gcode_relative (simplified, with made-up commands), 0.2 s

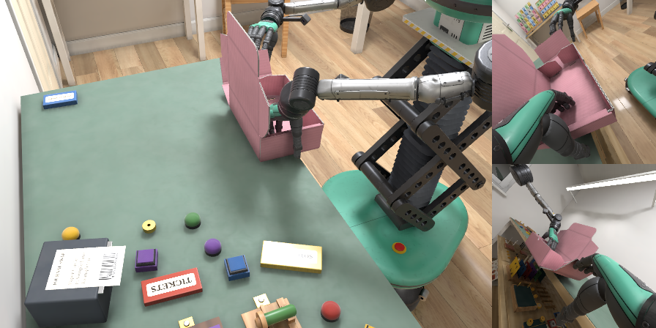R 432 -248 841, 44 59 -68, 41 54 73, 94, tips 15 -9 124, 21 98 126, 4 102 125, -12 103 122, -28 100 105. L 515 91 822, -6 9 -99, -8 99 9, 83, tips 15 3 124, 21 -96 125, 4 -96 125, -13 -97 122, -27 -97 106. Base. Camera 886 799 1482, -26 -69 -68, -93 36 0

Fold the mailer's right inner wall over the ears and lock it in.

T1 G91 G1 X7.4 Y22.4 Z23.6 A-3.2 B2.2 C3.9 S90.7
T1 M100 (thumb) 0.2 3.6 0.5
T1 M100 (index) -0.9 -3.5 0.6
T1 M100 (middle) 0.2 -2.0 0.1
T1 M100 (ring) 0.1 -1.7 0.1
T1 M100 (little) 0.3 -1.6 1.1
T2 G91 G1 X0.0 Y0.0 Z0.0 A0.0 B0.0 C0.0 S92.8
